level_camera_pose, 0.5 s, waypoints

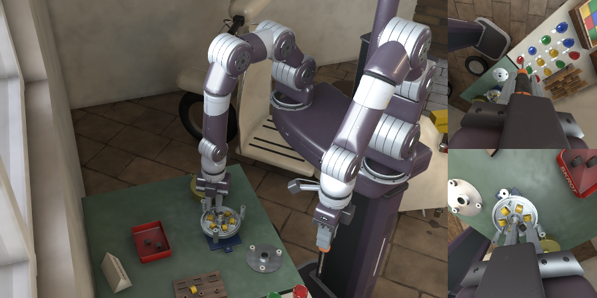R -26 1125 1104, 0 100 0, -98 0 21, 19. L 237 910 793, 0 100 0, -51 0 -86, 30. Base. Camera 1246, 0 63 77, 100 0 0
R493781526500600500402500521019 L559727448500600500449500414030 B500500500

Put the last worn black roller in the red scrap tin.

R495783533500600500405500469019 L559727448500600501449501414020 B500501501
